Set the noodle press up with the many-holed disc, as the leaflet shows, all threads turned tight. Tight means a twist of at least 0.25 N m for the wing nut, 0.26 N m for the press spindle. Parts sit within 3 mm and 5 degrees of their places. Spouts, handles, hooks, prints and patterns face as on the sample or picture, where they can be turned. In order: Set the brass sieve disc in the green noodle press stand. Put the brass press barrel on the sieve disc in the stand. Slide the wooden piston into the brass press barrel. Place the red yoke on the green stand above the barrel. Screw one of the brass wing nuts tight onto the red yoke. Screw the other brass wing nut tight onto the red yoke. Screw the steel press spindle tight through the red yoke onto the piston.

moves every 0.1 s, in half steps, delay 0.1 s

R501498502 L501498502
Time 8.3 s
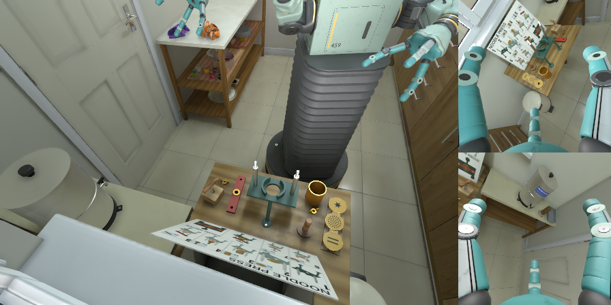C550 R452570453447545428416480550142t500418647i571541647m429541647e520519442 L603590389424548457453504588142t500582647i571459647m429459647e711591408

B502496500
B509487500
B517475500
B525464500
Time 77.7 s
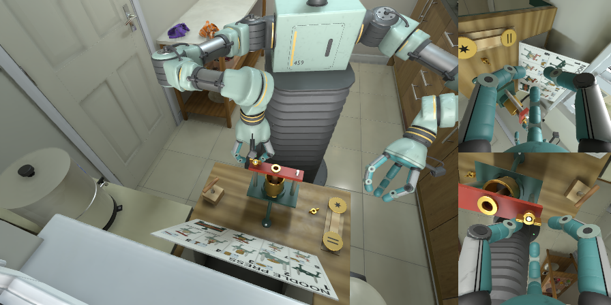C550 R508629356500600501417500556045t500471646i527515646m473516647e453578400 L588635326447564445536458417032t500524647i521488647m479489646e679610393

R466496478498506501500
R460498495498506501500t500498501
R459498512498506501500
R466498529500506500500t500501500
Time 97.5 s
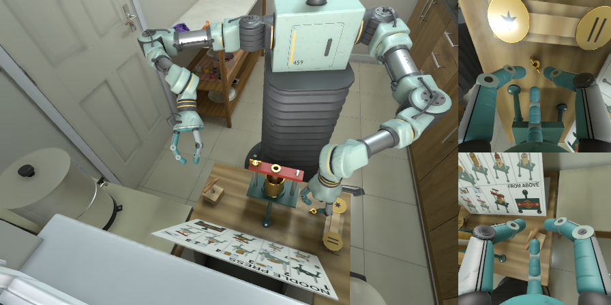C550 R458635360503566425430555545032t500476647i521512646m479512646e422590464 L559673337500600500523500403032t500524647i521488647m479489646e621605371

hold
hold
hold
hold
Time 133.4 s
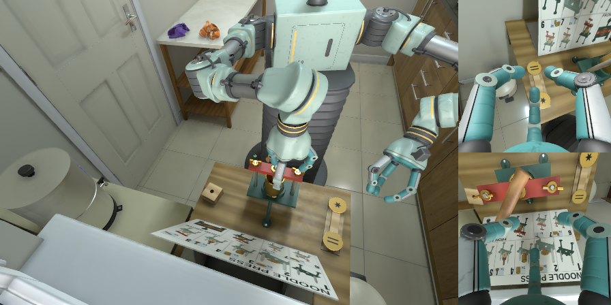C550 R525616335500600499558499418067t500467645i540523646m461523646e480577384 L589635326447564445417449521035t500525647i522488647m478487647e682597393

R517502557t500490502
R540502546t500489502
R555500528t500488502
R561498502t500492501
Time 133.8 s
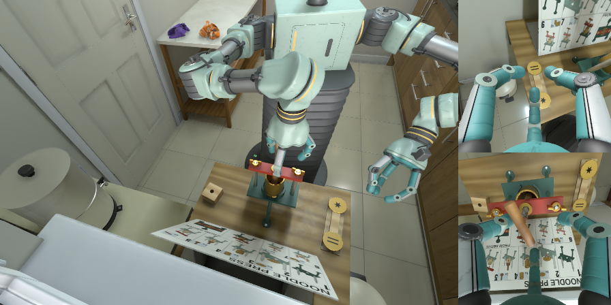C550 R528616343500600499558499419074t500456647i540523646m461523646e475578386 L588635326447564445417449521035t500525647i522488647m478487647e682597393

R556500477t500496500
R535500457
R512500445t500502500
R484500447t500505500
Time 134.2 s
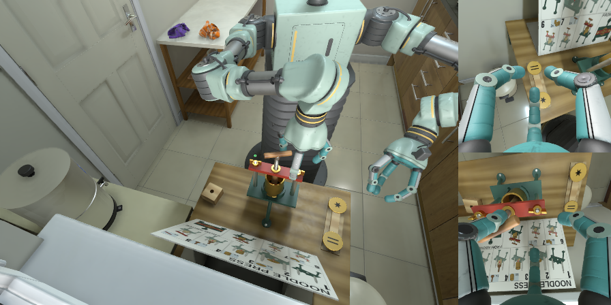C550 R536617339500600500558500419080t500447647i540523646m461523646e483578383 L589635326447564445417449521035t500525647i522488647m478487647e682597393

R462500457t500507500
R444500479t500507499
R436500502t500505499
R445500529t500501500
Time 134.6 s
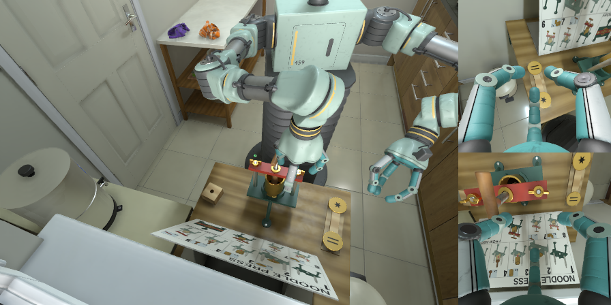C550 R530617332500600500558500418074t500456646i540523646m461523646e485577382 L589635326447564445417449521035t500525647i522488647m478487647e682597393

R462500550500500500500
R491500561t500496501
R516500560t500494501
R539500544t500493501
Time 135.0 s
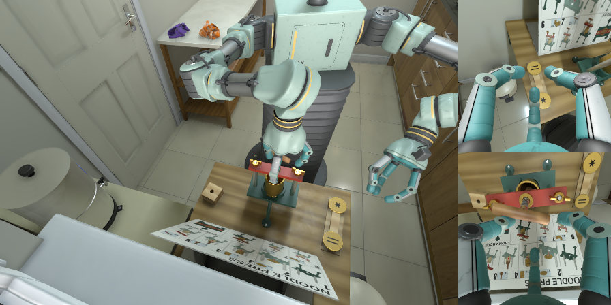C550 R525617340500600499558499418072t500459646i540523646m461523646e475578386 L589635326447564445417449521035t500525647i522488647m478487647e682597393

R554500526t500493500
R559500498t500495500
R552500475t500498500
R531500454t500501500
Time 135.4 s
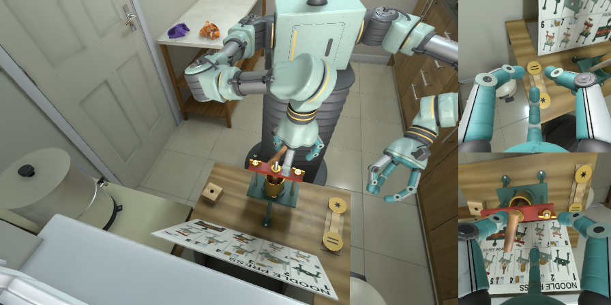C550 R533618343500600500558500419079t500449647i540523646m461523646e478579384 L589635326447564445417449521035t500525647i522488647m478487647e682597393

R510498446t500504500
R482498448t500506500
R460498458t500507500
R442500480t500508499
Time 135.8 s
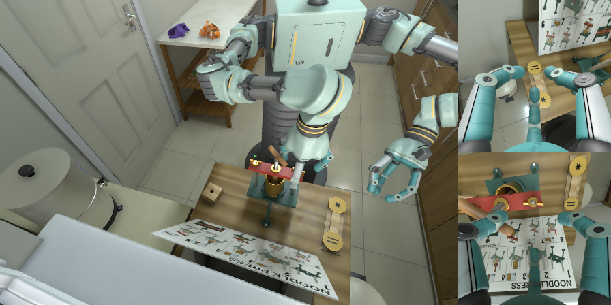C550 R535618334500600500558500418078t500450647i540523646m461523646e486578382 L589635326447564445417449521035t500525647i522488647m478487647e682597393

R437500504e460512514
R444500532t500501500
R462500550
R488500560t500496501
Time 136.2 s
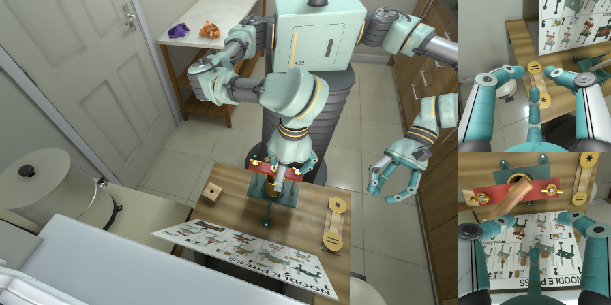C550 R526618335500600500558500418071t500460646i540523646m461523646e480579384 L589636326447564445417449521035t500525647i522488647m478487647e682598393

R513500559t500493501
R540500546t500492501
R554500526t500492501
R559500498t500495500
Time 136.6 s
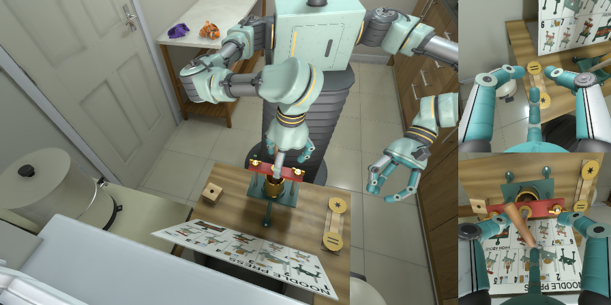C550 R528619343500600499558499418076t500454647i540523646m461523646e475581386 L588635326447564445417449522035t500525647i522488647m478487647e682598393

R552500475t500498500
R531500454t500501500
R509498444t500503500
R482498448t500506500
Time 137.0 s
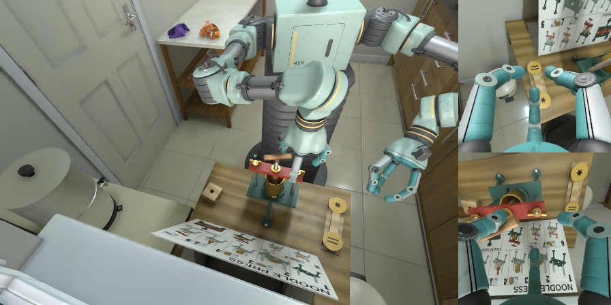C550 R536619338500600500558500418080t500448647i540523646m461523646e483580382 L589635326447564445417449521035t500525647i522488647m478487647e682598393

R458498459t500507499
R443500482t500508499
R436500505
R444500532
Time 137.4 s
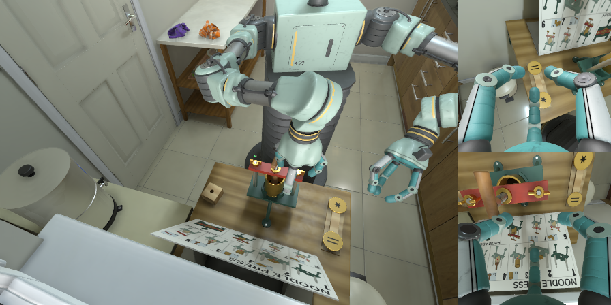C550 R530620332500600500558500418074t500457646i540523646m461523646e485579382 L589635326447564445417449521035t500525647i522488647m478487647e682598393

R461500548t500498501
R478500542t500496501
Rt500494501
Rt500494501
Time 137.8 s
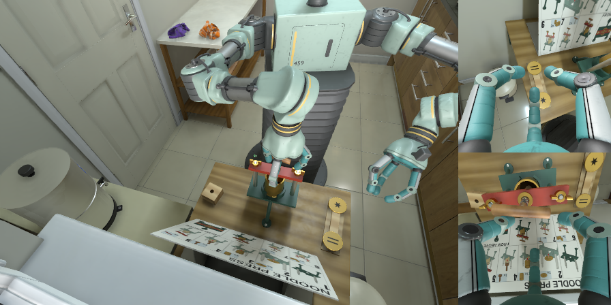C550 R524620338500600499558499418072t500459646i540523646m461523646e475580385 L589635326447564445417449521035t500525647i522488647m478487647e682598393

Rt500494501
Rt500494501
R500498507
R509498525t500495500
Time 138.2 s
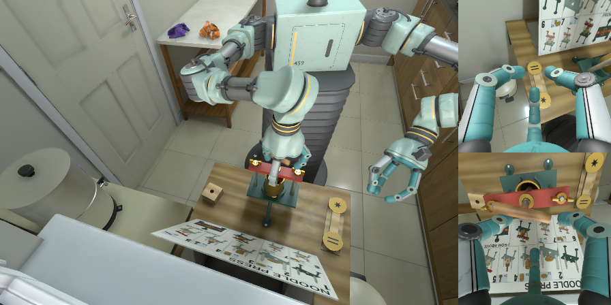C550 R524620338500600500558500419075t500455647i540523646m461523646e475580386 L589635326447564445417449521035t500525647i522488647m478487647e682598393

R523500540
R541500539
R553498525
R552498507
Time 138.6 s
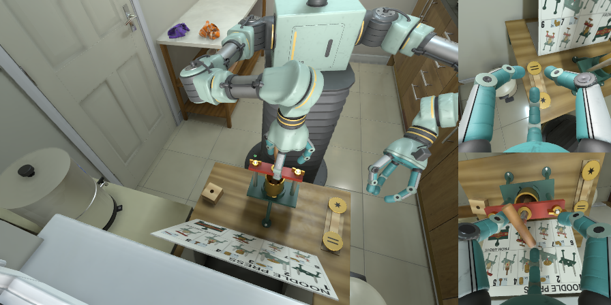C550 R528620343500600499558500419077t500451647i540523646m461523646e475581386 L589635326447564445417449521035t500525647i522488647m478487647e682598393

R542498492
R528498484t500502499
R520498482t500506499
R515498482t500510500
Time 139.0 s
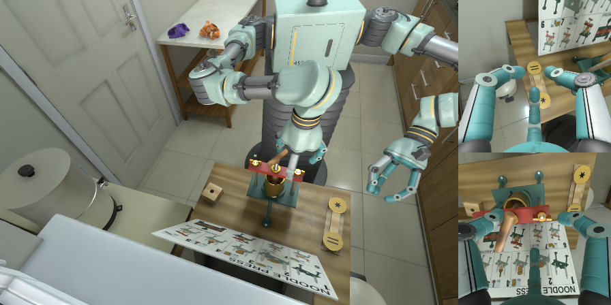C550 R535621342500600500558500419083t500443646i540523646m461523646e481581383 L588635326447564445417449521035t500525647i522488647m478487647e682598393

R513498483t500514500
Rt500517500
R507496489t500521499
Rt500524499
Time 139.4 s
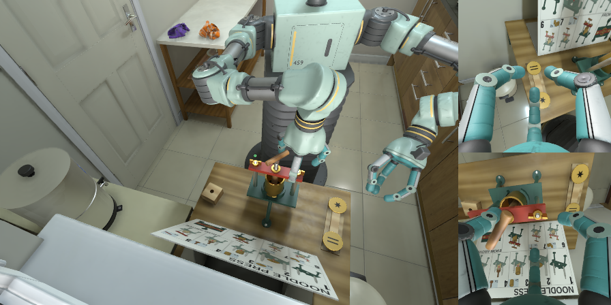C550 R536621341500600501558501418085t500440646i540523646m461523646e484581382 L588635327447564445417449522035t500525647i522488647m478487647e682598393

Rt500526498
Rt500529498
Rt500530497
Rt500531496
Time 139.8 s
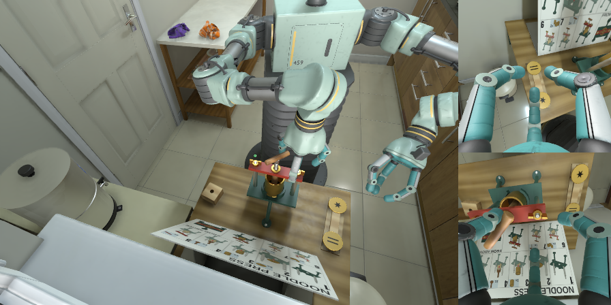C550 R536621341500600501557501418083t500443647i540523646m461523646e484581382 L588635327447564445417449522035t500525647i522488647m478487647e682598393

Rt500531495
Rt500532494
Rt500533494
Rt500534493
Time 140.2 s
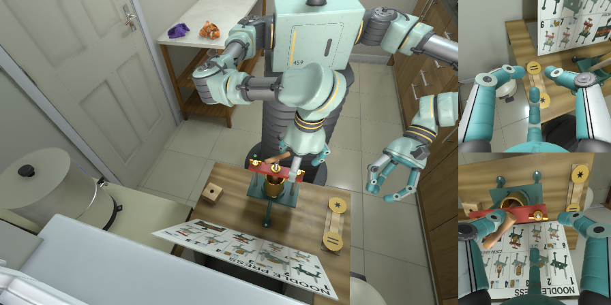C550 R536621341500600501557501418080t500447647i540523646m461523646e484581382 L588635327447564445417449522035t500525647i522488647m478487647e682598393

Rt500535493
Rt500535492
Rt500536491
R508496486t500536491
R505496493
R499494503
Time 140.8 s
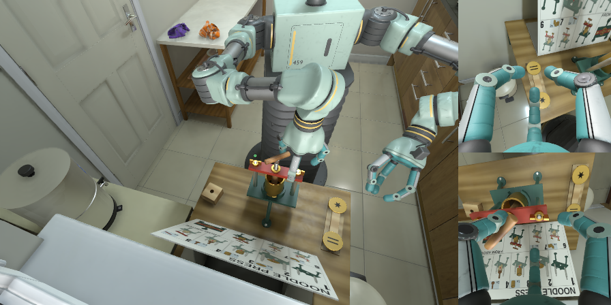C550 R536621342500600501557501418079t500449647i540523646m461523646e484581382 L588635327447564445417449522035t500525647i522488647m478487647e681598393

R493494511
R488494511
R491480508t500527492
R494456501t500522493
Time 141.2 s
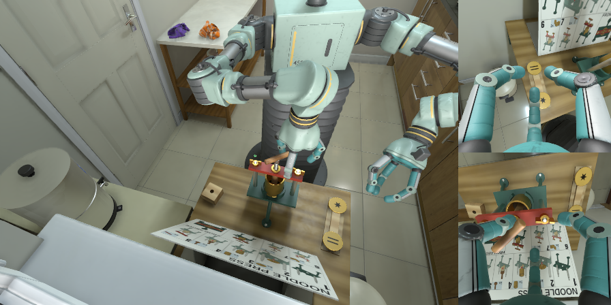C550 R534621344500600501558500418070t500463645i540523646m461523646e480582383 L588635326447564445417449521035t500525647i522488647m478487647e682598393

R482440501493498495500t500518494
R454438508483498487500t500515495
R419470523473500476500t500494502
R385500536465500467500t500481505e355588581
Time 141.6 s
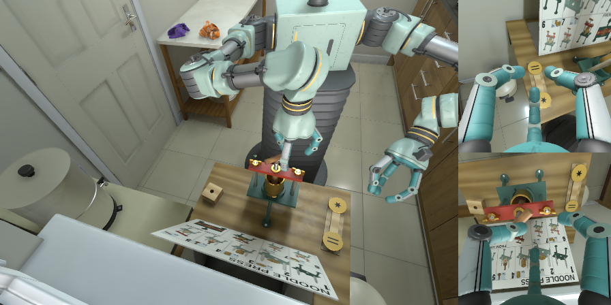C550 R529613345505600494558492419059t500480640i540523646m461523646e475578386 L589635326447564445417449521035t500525647i522488647m478487647e682598393

R367520541460500463500t500478505e347620611
R361528543458500462500t500484503
R371530539458500462500
R382528535461500465500e398590660
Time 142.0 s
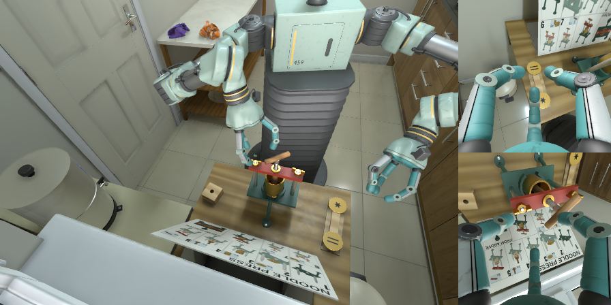C550 R506616351528591469552459425074t500456646i540523646m461523646e448597405 L588635326447564445417449521035t500525647i522488647m478487647e682597393

R393524534465500467500e416562663
R401522532467500471500e430534664
R406522529468500472500e441498663
R417520524473500476500e453466644
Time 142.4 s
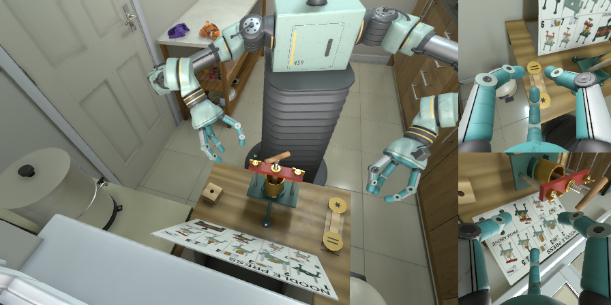C550 R486621357546574450541433438075t500454647i540523646m461523646e430610436 L589635326447564445417449521035t500525647i522488647m478487647e682598393

R447510516482502485500e474466591
R479502507e490482535
hold
hold
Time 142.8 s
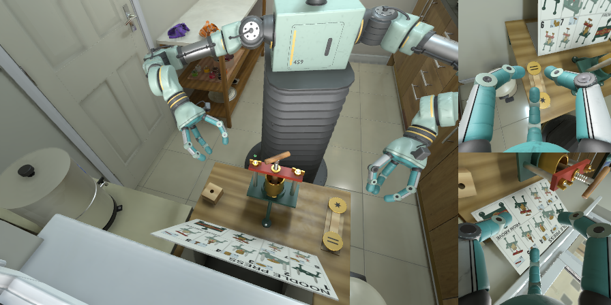C550 R477623359551564443534424445075t500454647i540523646m461523646e424605456 L588635326447564445417449521035t500525647i522488647m478487647e682597393

hold
hold
hold
R500498504
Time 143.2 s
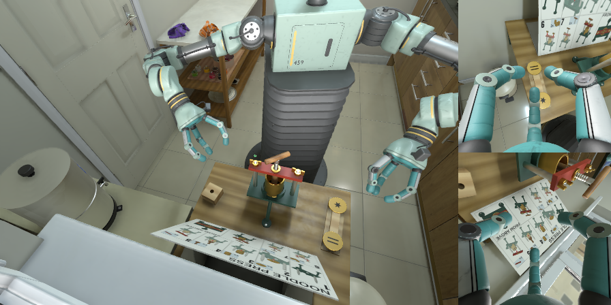C550 R477623359551564443534424445075t500454647i540523646m461523646e424604456 L588635326447564445417449521035t500525647i522488647m478487647e682598393

hold
R502498503
hold
hold
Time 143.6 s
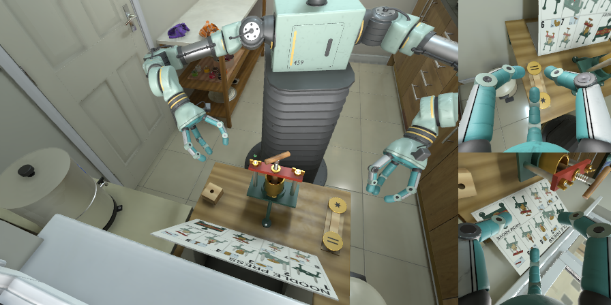C550 R477623359551564443534424445075t500454647i540523646m461523646e424604456 L588635326447564445417449521035t500525647i522488647m478487647e682598393

hold
hold
hold
hold
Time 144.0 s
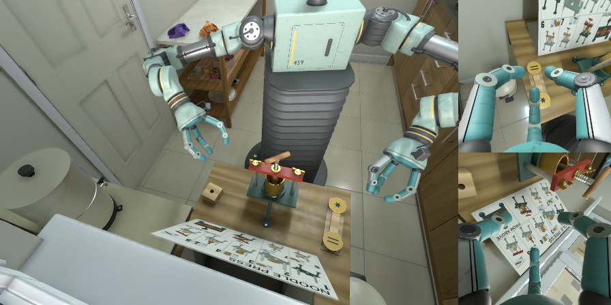C550 R477623359551564443534424445075t500454647i540523646m461523646e424604456 L588635326447564445417449521035t500525647i522488647m478487647e682598393

done
